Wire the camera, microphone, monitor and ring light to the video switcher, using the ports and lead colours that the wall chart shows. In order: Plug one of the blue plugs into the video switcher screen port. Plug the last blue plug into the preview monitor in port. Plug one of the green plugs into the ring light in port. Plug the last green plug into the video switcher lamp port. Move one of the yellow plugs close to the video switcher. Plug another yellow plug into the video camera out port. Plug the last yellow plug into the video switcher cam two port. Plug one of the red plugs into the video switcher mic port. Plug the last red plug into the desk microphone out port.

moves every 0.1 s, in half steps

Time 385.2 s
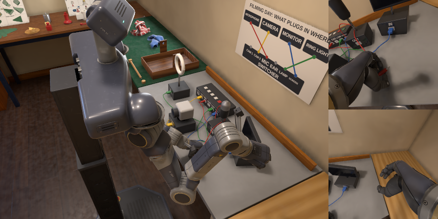C542 R579676380510590542597500477029t515525624i523569626m506569625r490540566l479539560e516700361 L541756435517596478422500437014t517473607i518433608m506456574r490460566l479461560e449709478

hold
L496498500500490500500t500499500i500501500
L492500501500482500500
L489502500502480499500t500497499i500503499m500500499r500500499l500500499
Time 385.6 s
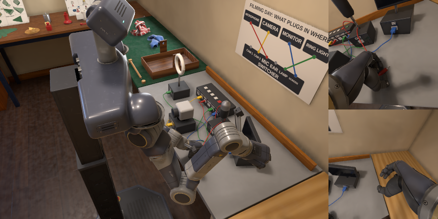C542 R579676380510590542597500477029t515525624i523569626m506569625r490540566l479539560e516700361 L540756435519596480428500431013t517473607i518434608m506456574r490460566l479461560e451708478

L492500501502482499500t500500499i500501500m500500501r500500499
L494500502500488500500t500497499i500503499m500500499
L496500502t500500501i500499500m500500501r500500501
Li500499500r500500501
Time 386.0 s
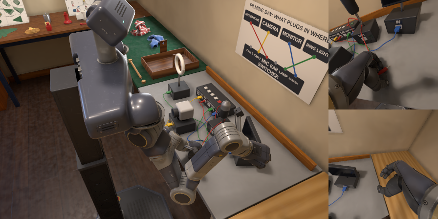C542 R579676380510590542597500477029t515525624i523569626m506569625r490540566l479539560e516700361 L540756435521596482433500426010t517471606i518435607m506456574r490460566l478461559e454708479

Lt500501500
hold
L498498501
L498490501
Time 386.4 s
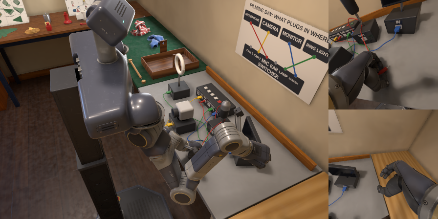C542 R579676380510590542597500477029t515525624i523569626m506569625r490540566l479539560e516700361 L540756435521596482433500426011t517472606i518434607m506456575r490460566l478461559e454708479

L498482501
L498478501
L498478501
L498486501
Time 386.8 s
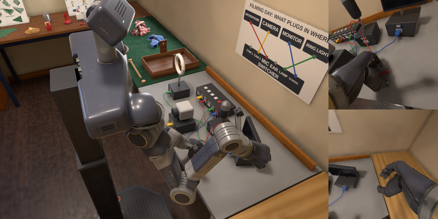C542 R579676380510590542597500477029t515525624i523569626m506569625r490540566l479539560e516700361 L540751435521596482433500426011t517472606i518434607m506456575r490460566l478461559e454708479

hold
hold
L494498502500492500500
L493498503500484500500t500501500
